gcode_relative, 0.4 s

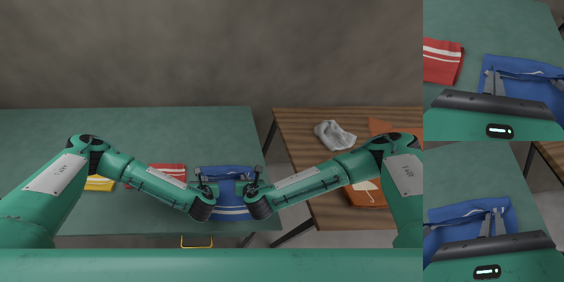R 478 -144 841, 77 0 -64, 1 -100 0, 9. L 472 28 838, 77 0 -64, 0 -100 0, 2. Base. Head 0 50. Camera 130 -1 1504, 64 0 -77, 0 -100 0

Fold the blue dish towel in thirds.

T1 G91 G1 X-4.2 Y-0.2 Z-5.1 A0.1 B-1.1 C0.0 S5.0
T2 G91 G1 X-4.1 Y-0.8 Z-4.4 A0.0 B-0.7 C0.0 S0.0
